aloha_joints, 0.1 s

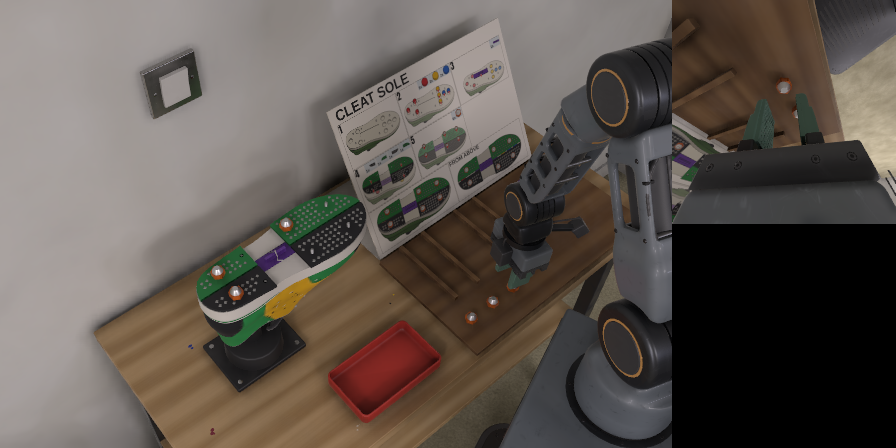R joints 38 26 139 0 14 -93, 289 -181 62, 1 -1 -100, -82 57 -1, 30. Torso joints 516. Camera 141 633 1118, 34 -54 -77, -85 -52 -1
[0.665, 0.452, 2.430, -0.002, 0.252, -1.623, 0.32, 0.516]

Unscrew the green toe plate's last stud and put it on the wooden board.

[0.560, 0.294, 2.430, 0.003, 0.417, -1.148, 0.32, 0.516]
